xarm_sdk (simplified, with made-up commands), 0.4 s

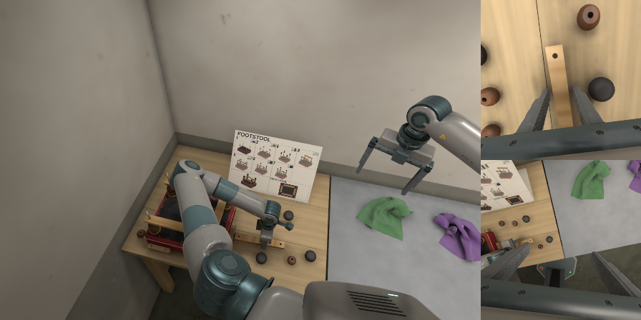R 603 31 516, 0 0 -100, 0 -100 0, 128. L 435 297 19, 0 0 -100, -91 -42 1, 48. Base. Camera -55 121 1176, 54 35 -76, 57 -82 3
right.set_servo_cartesian([602.6, 31.4, 515.9, 179.9, 0.1, 0.0])
right.set_gripper_position(850)
left.set_servo_cartesian([435.3, 296.8, 18.7, 179.7, 0.0, -65.2])
left.set_gripper_position(319)
base.move(0.0, 0.0, 0.0)

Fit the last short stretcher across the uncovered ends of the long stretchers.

right.set_servo_cartesian([602.5, 31.3, 516.0, 179.9, 0.2, 0.0])
left.set_servo_cartesian([435.2, 296.7, 15.1, 180.1, -0.3, -65.7])
left.set_gripper_position(53)
base.move(0.1, -0.1, 0.0)
